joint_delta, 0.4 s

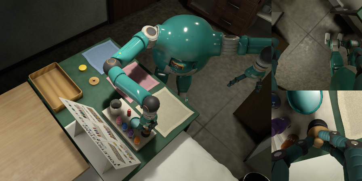R joints 109 59 -64 85 -89 98 106, 587 -181 95, 0 0 -100, -56 83 0, 7, tips 0 -12 145, 12 11 146, -12 13 146. L joints 142 108 -80 133 -57 102 -32, 331 301 223, 0 0 -100, 0 -100 0, 126, tips 0 75 145, 12 -74 147, -12 -74 147. Torso joints 355. Base. Camera 1049 -225 1057, -58 -3 -81, -13 99 5

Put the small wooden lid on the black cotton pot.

R507497490514481505515493t500507497i500496498m500494498 B500500500
